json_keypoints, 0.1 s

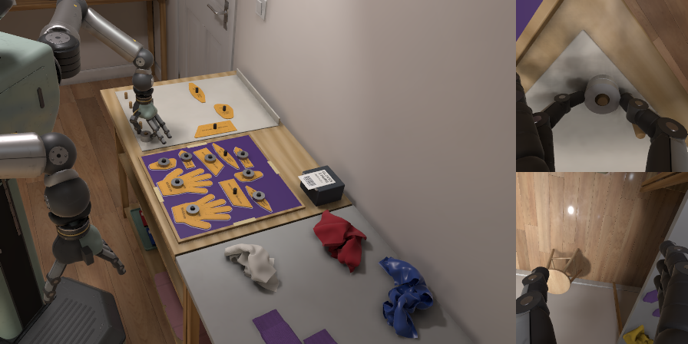R 491 -301 339, 0 0 -100, 50 87 0, 126, tips 0 -75 145, 23 74 147, 0 74 147, -23 74 147. L 132 581 37, 0 0 -100, -100 5 0, 38, tips 0 29 144, 23 -94 136, 0 -26 146, -23 -92 138. Base. Camera 973 -829 1197, -20 75 -63, 94 33 10
{"right": {"points": [491.2, -300.5, 458.7, 454.4, -363.9, 338.9, 527.1, -237.2, 338.6], "thumb": [0.0, -75.3, 145.1], "index": [23.0, 73.6, 146.7], "middle": [0.0, 73.6, 146.7], "ring": [-23.0, 73.6, 146.7]}, "left": {"points": [132.0, 581.1, 157.1, 102.8, 582.2, 37.1, 160.8, 579.4, 37.0], "thumb": [0.0, 29.3, 144.5], "index": [23.0, -94.3, 136.2], "middle": [0.0, -26.5, 146.0], "ring": [-23.0, -91.9, 137.7]}, "base": [0.0, 0.0, 0.000]}

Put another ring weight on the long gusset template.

{"right": {"points": [491.2, -300.4, 458.7, 454.5, -363.8, 338.9, 527.2, -237.1, 338.6]}, "left": {"points": [132.2, 581.1, 162.6, 110.5, 581.9, 42.6, 153.5, 579.8, 42.6], "thumb": [0.0, 17.3, 142.0], "index": [23.0, -89.1, 139.6], "middle": [0.0, -8.5, 141.5], "ring": [-23.0, -85.4, 141.8]}}
